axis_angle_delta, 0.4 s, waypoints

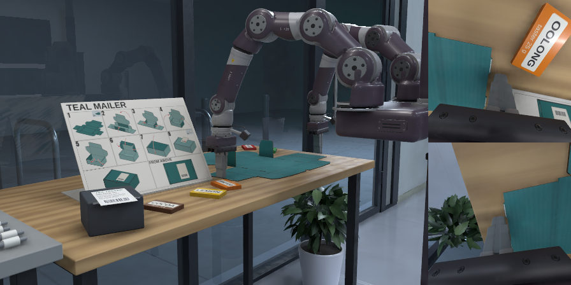R 465 -296 803, -1 -5 -100, -1 100 -5, 0. L 462 306 802, 0 5 -100, 0 100 5, 0. Base. Camera -467 1280 1102, 69 -71 -14, -71 -70 -1

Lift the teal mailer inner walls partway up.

right position: 0.1 -0.4 -0.6; rotation: -0.75 0.45 0.48 0.1; gripper: 0.0
left position: -0.1 -0.4 -0.6; rotation: 0.47 -0.42 0.78 0.6
base: 0.0 0.0 0.0
